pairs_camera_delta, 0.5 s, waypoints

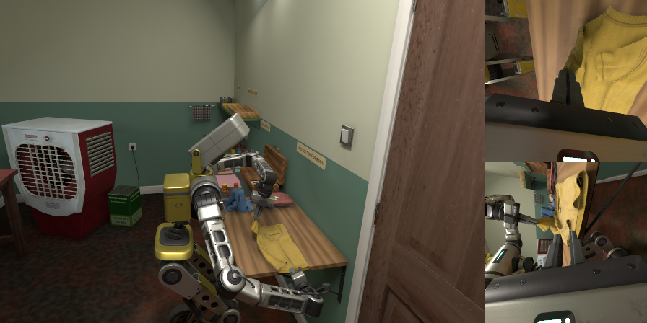R 203 449 1184, -15 -14 98, 34 92 18, 13. L 68 270 1443, -28 92 27, 96 25 12, 3. Base. Camera 1570, 3 -95 -31

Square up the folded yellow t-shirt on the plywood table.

R: position x=+0 y=+0 z=+0 | L: position x=+33 y=+0 z=+7 rotation rx=+0.7 ry=+2.2 rz=+5.0 grip=-3 | base forward=+0 left=+0 turn_left=+0.0
